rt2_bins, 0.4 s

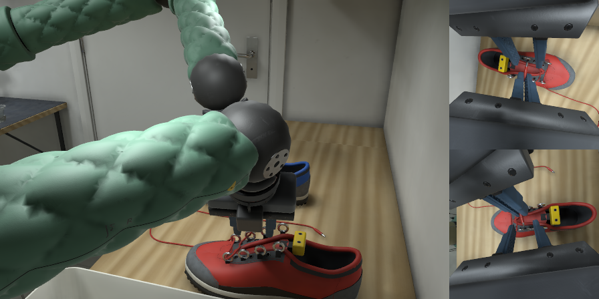R 825 -113 134, -1 51 -86, 100 1 0, 36. L 824 -74 140, 31 -26 -91, -93 11 -35, 4. Base. Camera 863 -610 467, -15 91 -38, 99 15 -1

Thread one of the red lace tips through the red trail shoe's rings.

0 126 98 124 121 129 126 171 131 129 120 149 127 137 254 128 128 128
